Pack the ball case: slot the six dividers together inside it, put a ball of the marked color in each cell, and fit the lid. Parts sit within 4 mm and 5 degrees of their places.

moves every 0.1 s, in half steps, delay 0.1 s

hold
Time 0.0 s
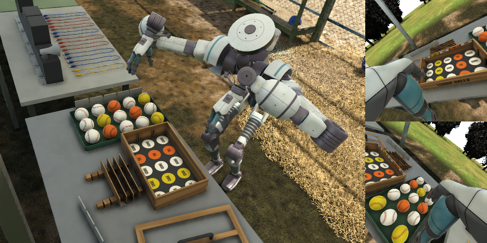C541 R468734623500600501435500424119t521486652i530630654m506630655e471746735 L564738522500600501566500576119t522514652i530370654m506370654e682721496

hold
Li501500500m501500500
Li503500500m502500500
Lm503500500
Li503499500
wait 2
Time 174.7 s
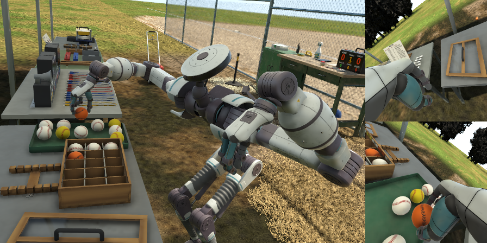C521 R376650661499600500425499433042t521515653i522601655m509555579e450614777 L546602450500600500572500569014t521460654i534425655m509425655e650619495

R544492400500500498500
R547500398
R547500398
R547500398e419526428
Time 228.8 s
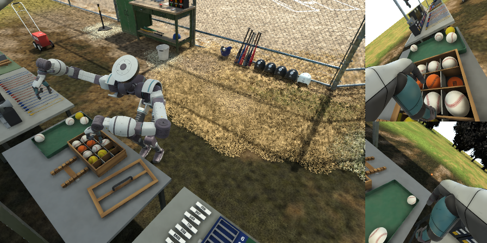C542 R208752621500600500452500412050t521510653i521606655m509554593e225766737 L320802544500600500596500473050t522490653i521394655m509446592e454767532

L436500586e432488492
L437500585e434486493
L436498586e425484495
L436500586e422486498
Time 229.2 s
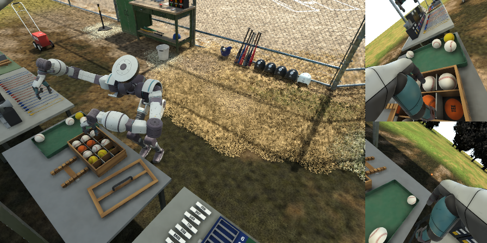C542 R208752621500600500452500412050t521510653i521606655m509554593e225766737 L306802563500600500596500473050t521490653i521394655m509446593e438764531

L436500586e419486501
L437498585e418482505
L437500585e413484509
L436500586e413484512
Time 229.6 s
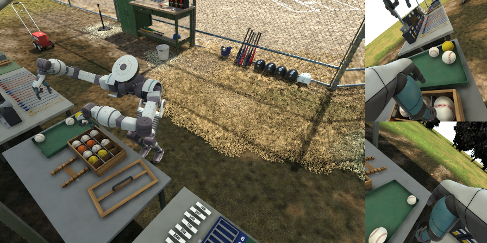C542 R208752621500600500452500412050t521510653i521606655m509554593e225766737 L292802582501600500596499473050t522490653i521394655m509446593e419760532

L436500586e413488515
L436500586e410486520
L436498586e411482525
L437500585e408486530
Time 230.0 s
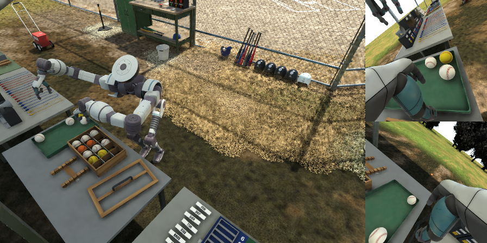C542 R208752621500600500452500412050t521510653i521606655m509554593e225766737 L278802600501600500596499473050t522490653i521394655m509446593e399756536

L437500585e409486534
L436500586e411486539
L436498586e415464546
L437500588e420448552
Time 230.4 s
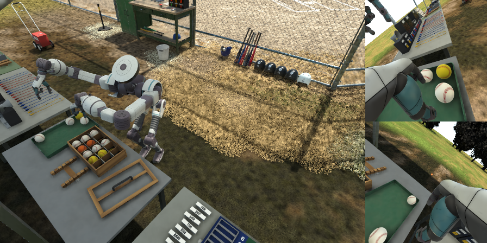C542 R208752621500600500452500412050t521510653i521606655m509554593e225766737 L264802619501600500596499473050t522490653i521394655m509446593e379751545

L438500584e424456553
L444504576e429480549
L454514562e440504541
L469528540e461514525
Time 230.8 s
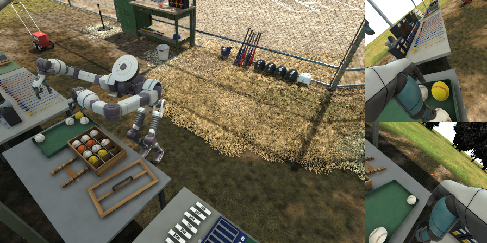C542 R208752621500600500452500412050t521510653i521606655m509554593e225766737 L252803637501600500596499473050t522490653i521394655m509446593e363746556

L484538521e478520512
L494528508e490516504
Le501502499
Re500500500
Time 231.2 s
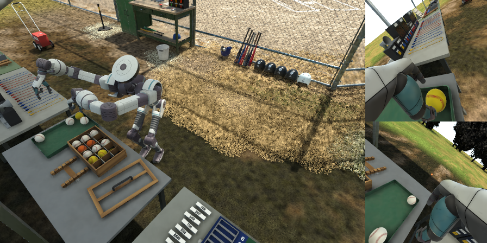C542 R208752621500600500452500412050t521510653i521606655m509554593e225765737 L248809641501600500596499473050t522490653i521394655m509446593e360748558

hold
hold
hold
hold
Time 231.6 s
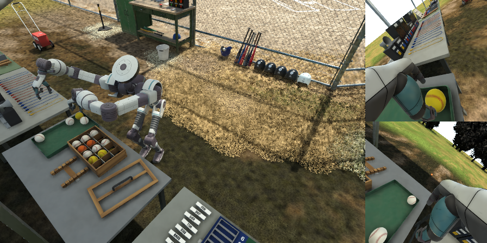C542 R208752621500600500452500412050t521510653i521606655m509554593e225766737 L248809641500600500596500473050t522490653i521394655m509446593e360748558

L499518499500502500500
L497538497e497520497
Re500500500 L497548497e496522498
L497546497e502518496
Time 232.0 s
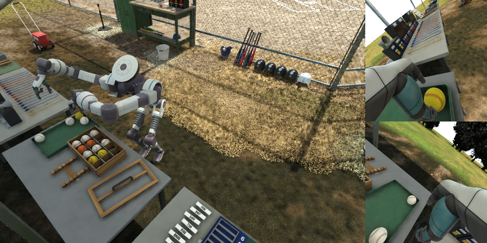C542 R208753621500600500452500412050t521510653i521606655m509554593e225766736 L248814641500600500596500472050t522490653i521394655m509446593e359752557

Re501494501 L499540499500500503500e502520496
L503534500e497540494
Re500504497 L500520500e500534494
Le497514500
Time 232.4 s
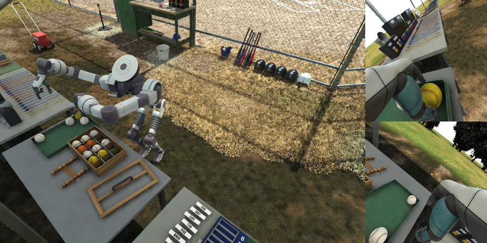C542 R208752621500600500452500412050t521510653i521606655m509554593e225766737 L248823641500600500596500472050t522490653i521394655m509446593e359758557

L500498500
Lt500499500i500502500
Lt500496500i500505500
Li500505500
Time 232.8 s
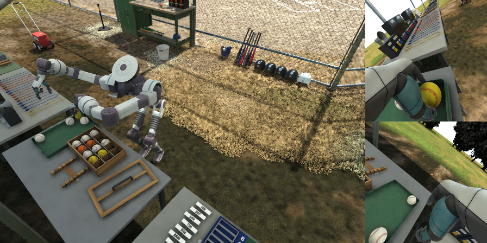C542 R208752621500600500452500412050t521510653i521606655m509554593e225766736 L248822640499600500596501472049t522490653i521395655m509446593e359759556

Lt500496500i500505500
Lt500496500i500505500
Lt500498500i501503500
Lt500493500i501507500m500500497
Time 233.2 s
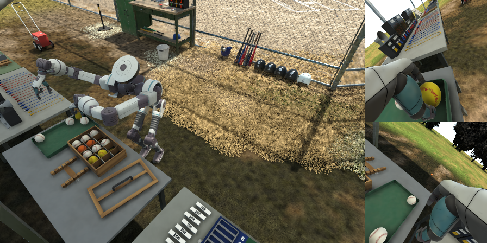C542 R208752621500600500452500412050t521510653i521606655m509554593e225766736 L248823640499600500596501472044t522487653i521399655m509446593e359759556

Lt500488499i501511499m500501496
hold
Lt501487499i501512499m500500496
Li501513499m500500496
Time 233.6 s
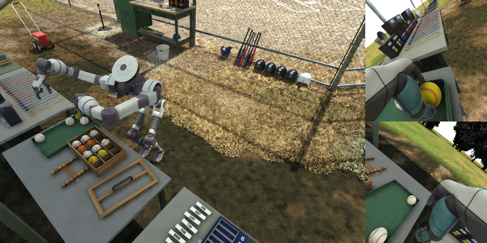C542 R208752621500600500452500412050t521510653i521606655m509554593e225766736 L248823640499600500596501472042t521486653i521400654m509447589e359759556

Lm500500496
Lm500500496
L500496500
L500474500m500500496
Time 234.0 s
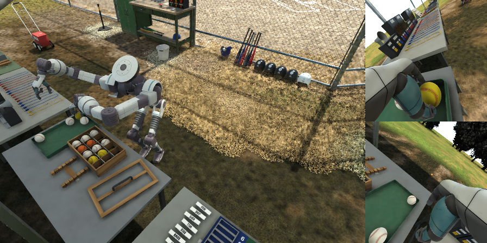C542 R208752621500600500452500412050t521510653i521606655m509554593e225766736 L248823640499600500596501472042t522486653i521400654m509446584e359759556

L501444499
L504416496i502512499m500499497e511452500
L512404489e517446498
Re500500500 L530414470e542432486
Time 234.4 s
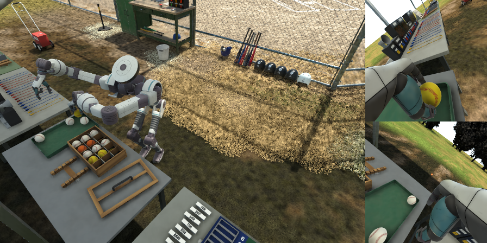C542 R208752621500600500452500412050t521510653i521606655m509554593e225765737 L248809639499600500596501472042t522486653i521400654m509446580e362750556

L552440450m500499499e568432470
L565462432e584454458
L572488425e586494451
L575498422e588508451
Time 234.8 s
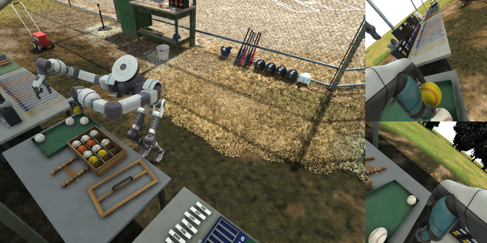C542 R208752621500600500452500412050t521510653i521606655m509554593e225766737 L260798628499600500596501473043t522486653i521400654m509444579e378741548

L575502422e593514453
L575500422500500497500e594516457
L575500422e596514463
L575502422e596524466
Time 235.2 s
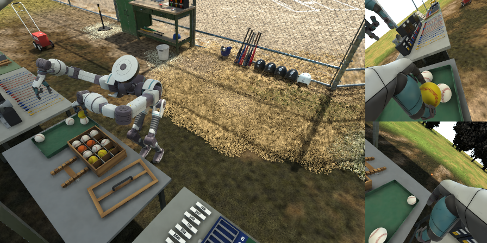C542 R208752621500600500452500412050t521510653i521606655m509554593e225766737 L276797612499600500596501473043t522486653i521400654m509444579e399744538

L575502422e598538467
L575502422e596536474
L575502422e597526481
L574500424e601520486
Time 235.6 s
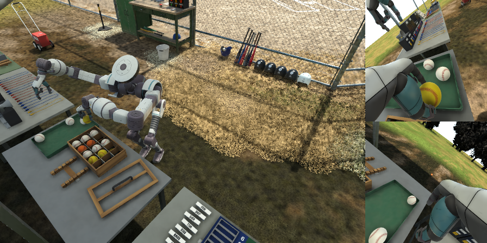C542 R208752621500600500452500412050t521510653i521606655m509554593e225766737 L292798595499600500596501472043t522486653i521400654m509444579e421751532

L574500424e597516493
L574500424
L575500422
L575500422e595520505
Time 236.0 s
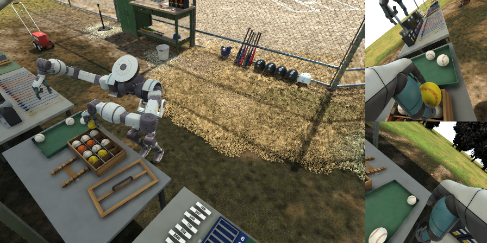C542 R208752621500600500452500412050t521510653i521606655m509554593e225766737 L309798579499600500596501473043t522486653i521400654m509444579e443756532

L575502425e590518509
L574500427e586514513
L574500424500500497500
L574500424
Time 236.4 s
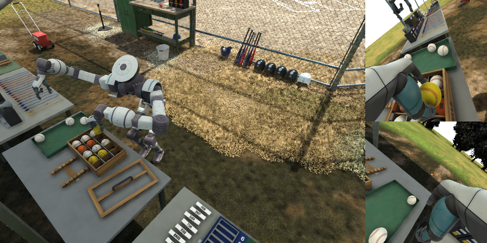C542 R208752621500600500452500412050t521510653i521606655m509554593e225766737 L325798562499600500596501473043t522486653i521400654m509444579e462760534

L574500424
L574500424e573512523
L571504429e561508522
L558514442e550510519
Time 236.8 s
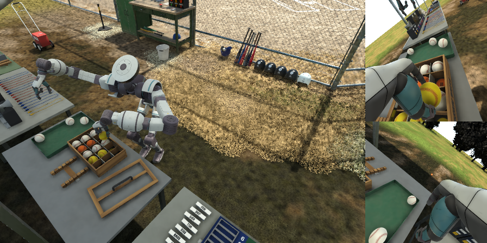C542 R208752621500600500452500412050t521510653i521606655m509554593e225766737 L341798546499600500596501473043t522486653i521400654m509444579e478764539

L543530458
L525544471
L515556484
L507554493
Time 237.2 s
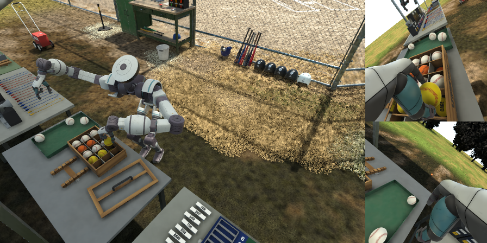C542 R208752621500600500452500412050t521510653i521606655m509554593e225766737 L349806537499600500596501473043t522486653i521400654m509444579e484769542

L501548499
L499528501
hold
hold
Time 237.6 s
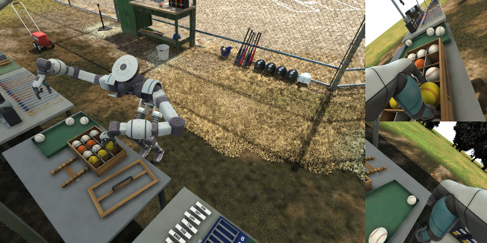C542 R208752621500600500452500412050t521510653i521606655m509554593e225766737 L350814537500600500596500473043t522486653i521400654m509444579e485773542

hold
R513526499500498500500 L503500500
R527552500500494500500 L504500502t501490499i501509499
R538572500500490500500 Lt500497500i500503500
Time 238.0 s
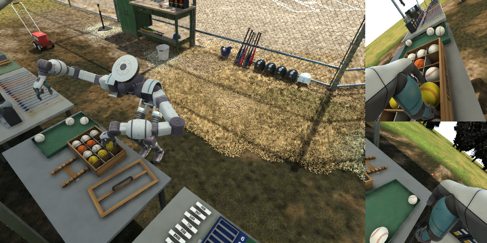C542 R211758621500600500454500411050t521510653i521606655m509554593e227766741 L350814537500600500596500473043t522486653i521400654m509444579e485773542

R545582502500488500500 Lt500501500i500499500
R547588501500488500500e529506552
R547588501499488499500e528506545 L500494500t500501500i500499500e500490500
R548588499499488499500e526504544 L500468500t500504500i500495500m500501506e496478498
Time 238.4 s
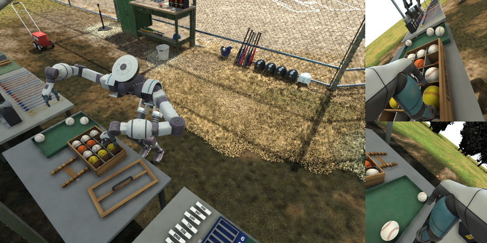C542 R221776621500600500462500408050t521510653i521606655m509554593e233766752 L351814537500600500596500473044t522486653i521399654m509444579e485772542

R547588501499488499500e525500539 L500434500i500495500m500500507e494468497
R547588501499488499500e523500534 L500408500i500496500m500500507e490460495
R542584502500488500500e520498528 L500394500m500500507e489454497
R533574500500492500500e516498520 L499388501m500501506e485454498
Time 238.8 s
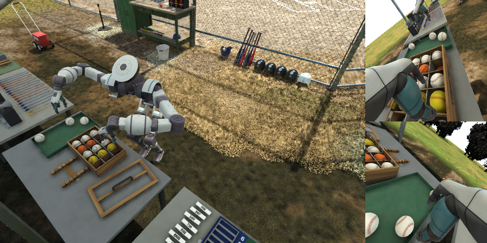C542 R231795621499600500470500404050t521510653i521606655m509554593e238766759 L351795537500600500596500473050t521490653i521394655m509445587e484764542

R523564501499494499500 L500388500m500501505e480450496
R514558501 L500388500e482448498
R506548500 L500388500e480448499
R503528500 L510392499m500500501e486452502
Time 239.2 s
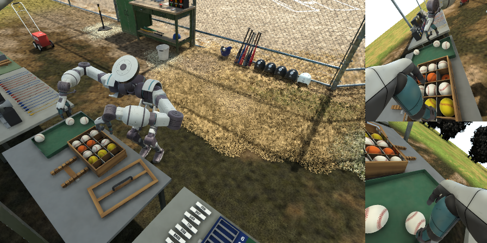C542 R235808621500600500473500404050t521510653i521606655m509554593e240766761 L351771537500600500596500473049t521490653i521394655m509446592e480753541

L523400495500498500500e495456507
L537426493500490500500
R500500500 L551454491501482499500
L570476487501472499500
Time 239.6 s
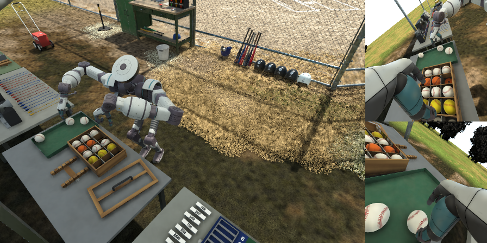C542 R235809621500600500473500404050t521510653i521606655m509554593e240766762 L358754536500600500598500479049t521490653i521394655m509446593e483746544

L585486487500466500500e582498544
L598494486500462500500e594504555
L605498485500462500500e594508561
L608500482499462499500
